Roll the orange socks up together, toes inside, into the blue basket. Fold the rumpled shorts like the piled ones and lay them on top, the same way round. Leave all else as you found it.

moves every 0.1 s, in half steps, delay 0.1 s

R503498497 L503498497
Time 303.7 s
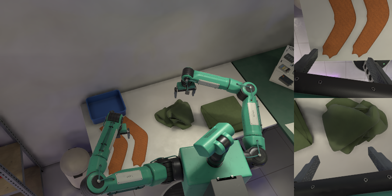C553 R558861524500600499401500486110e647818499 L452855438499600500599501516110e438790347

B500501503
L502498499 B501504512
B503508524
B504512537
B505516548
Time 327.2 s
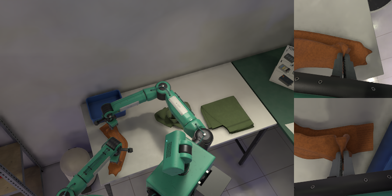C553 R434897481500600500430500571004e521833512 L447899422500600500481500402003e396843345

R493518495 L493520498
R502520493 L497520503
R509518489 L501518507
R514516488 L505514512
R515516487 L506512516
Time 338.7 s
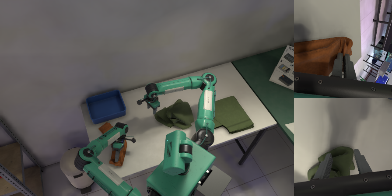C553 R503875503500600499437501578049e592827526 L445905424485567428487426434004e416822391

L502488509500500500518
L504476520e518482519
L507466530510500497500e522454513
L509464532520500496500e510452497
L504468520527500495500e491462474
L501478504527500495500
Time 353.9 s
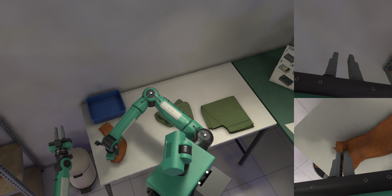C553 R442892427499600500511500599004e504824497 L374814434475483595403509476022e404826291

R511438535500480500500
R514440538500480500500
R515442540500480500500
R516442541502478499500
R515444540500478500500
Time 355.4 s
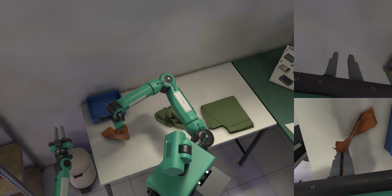C553 R451852456500600500452500588004e525811510 L374814434475483595403509476022e404826291

R517456535500476500500e525484508
R518456534500474500500e527472504
R520456536500474500500e534462503
R520456536500476500500e528470502
R520456536500476500500e528474502
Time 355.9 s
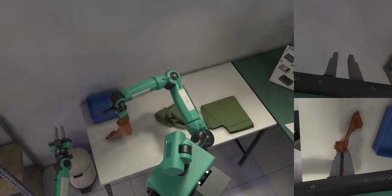C553 R456840466500600500432500573004e535803513 L374813434475483595403509476022e404826291

R518458534500476500500e530470501
R518458534500476500500e528472499
R520458533502476499500e528474499
R523460533502476499500e530474498
R523458533500476500500e528478499
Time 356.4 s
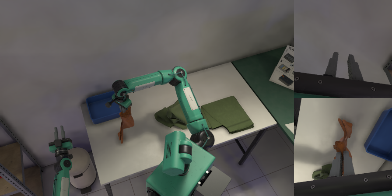C553 R460829475500600500418500557004e543795512 L374814434475483595403509476022e404826291

R522460532500476500500e526480499
R518468527500478500500e520480496
R514476520500484500500e517482496
R509486511
hold
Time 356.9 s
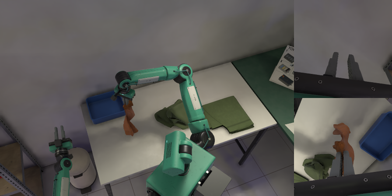C553 R464821482500600500409500541004e549791512 L374814434475483595403509476022e404826291

hold
hold
hold
hold
hold
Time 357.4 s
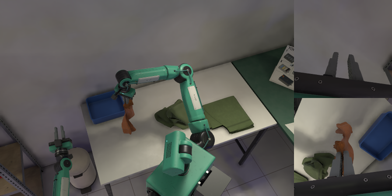C553 R464821482500600500409500541004e549791512 L374814434475483595403509476022e404826291

hold
hold
hold
hold
hold
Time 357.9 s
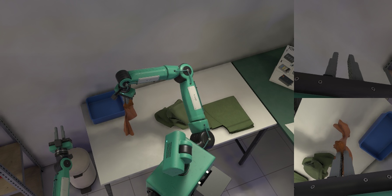C553 R464821482500600500409500541004e549791512 L374814434475483595403509476022e404826291

hold
hold
hold
hold
hold
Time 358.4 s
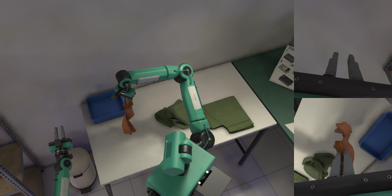C553 R464821482500600500409500541004e549791512 L374814434475483595403509476022e404826291

hold
hold
hold
hold
hold
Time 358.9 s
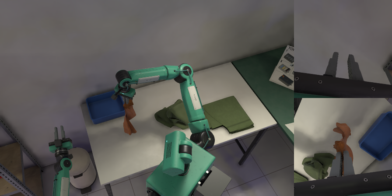C553 R464821482500600500409500541004e549791512 L374814434475483595403509476022e404826291

hold
hold
hold
hold
hold
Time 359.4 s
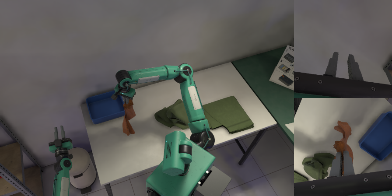C553 R464821482500600500409500541004e549791512 L374814434475483595403509476022e404826291

hold
hold
hold
hold
L524498506500502500540
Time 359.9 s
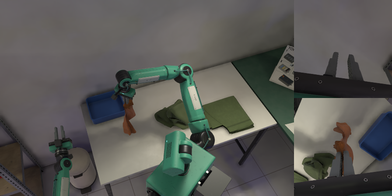C553 R464821482500600500409500541004e549791512 L374814434475483595403509476022e404826291

L544500512498504501540
L569502523498508501540
L586502527497512503526
L594506530496516501500
L594504530497516503500
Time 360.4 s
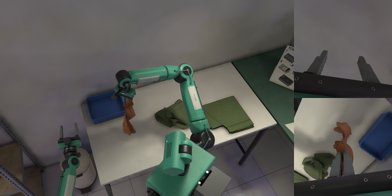C553 R464821482500600500409500541004e549791512 L391815440483485597402508484069e404822294

L595506532497516503500
L595506532497516503500
L595506532496518501500e490482537
L594508530496518501500e491482545
L595510532497520503500e489486549
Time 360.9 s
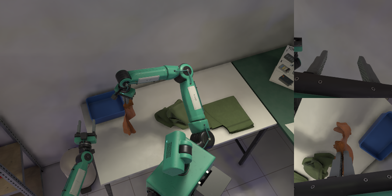C553 R464821482500600500409500541004e549791512 L415817448498488599400506499069e402817302

L595512532497520503500e489488552
L594512533494522502500e488496557
L592512535494524502500e487504559
L591516536495526504500e486512564
L589518537495528504500
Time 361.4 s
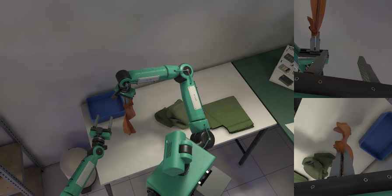C553 R464821482500600500409500541004e549791512 L439821458519492598402504519069e399815317

L577518532495530507500
L565518527495528510500
L554514530495522510500
L555506540496516508500
L546500542
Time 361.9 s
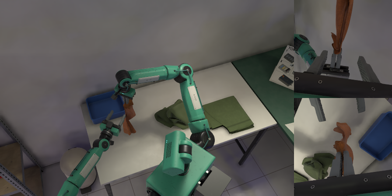C553 R464821482500600500409500541004e549790512 L456825467540498592408499540069e397820332

L535498536
L520498520
hold
hold
hold
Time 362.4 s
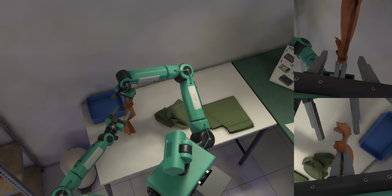C553 R465821482500600500409500541004e549790512 L460825472540498591409498540069e397817339

hold
hold
hold
L499498498
hold
L502498499
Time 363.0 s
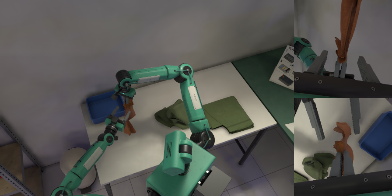C553 R465821482500600500409500541004e549791512 L460825472540498592408498540069e397818339

hold
hold
L506498508500500500495
L512498521
L520498536500500500495
L525498545500502500495
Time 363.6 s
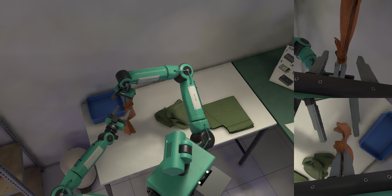C553 R464821482500600500409500541004e549790512 L461825474540498591408498540064e398817341

L524498547500502500495
L523496546500500500495
L520496538500500500495
L515496527500500500496
L508498512
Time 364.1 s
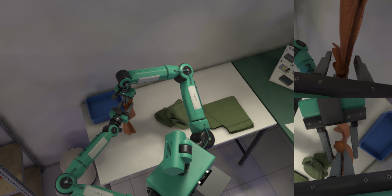C553 R465821482500600500409500541004e549790512 L467825487541499591409498541049e401815356

L504498502
hold
hold
hold
L500498497500500500460
L500498497500500500460
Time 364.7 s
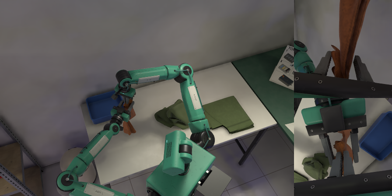C553 R465821482500600500409500541004e549790512 L467825488541498591409499541046e401814357

L502498499501500502464
hold
L503498497500500500500
hold
hold
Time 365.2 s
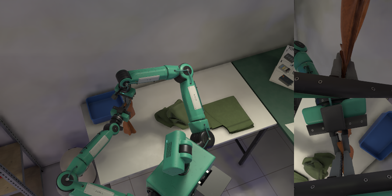C553 R465821482500600500409500541004e549790512 L467825488541498591409498541007e401814357

R502498499501498502500
hold
hold
hold
hold
R502482499500500500540e499482490
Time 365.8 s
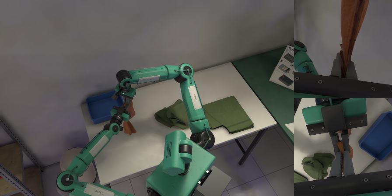C553 R465821482500600500409500541004e549791512 L467825488541498591409498541007e401814357

R503466503500500500540e506466482
R510454518500500500540e513470484
R517456535500500500528e522476489
R525466555e533480496
R532480565e536494506
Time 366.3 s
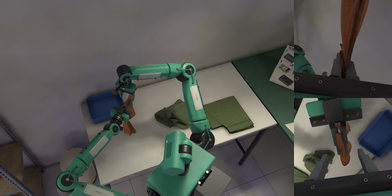C553 R467812488500600500409500541066e555783509 L467825488541498591409498541007e401814357

R537494568e539504512
R537504568e541500508
R539514561e543506511
R539526556e541520518
R540538553
